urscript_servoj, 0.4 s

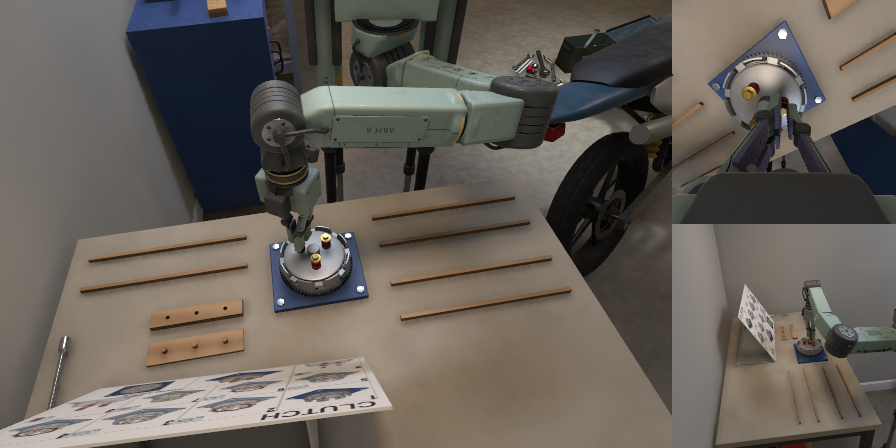R joints -39 103 74 114 71 99 122, 624 -145 99, 0 0 -100, -35 -94 0, 6. Torso joints 619. Base. Camera 1059 -29 661, -63 -7 -77, -7 100 -4
servoj([-0.6883, 1.8047, 1.2928, 1.9888, 1.2424, 1.7193, 2.1365])
rq_move(242)
set_torso([0.619])
set_base([0.000, 0.000, 0.0000])

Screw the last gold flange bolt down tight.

servoj([-0.6818, 1.7779, 1.2794, 1.9901, 1.2596, 1.7432, 2.4198])
rq_move(218)
set_base([0.000, 0.000, -0.0002])
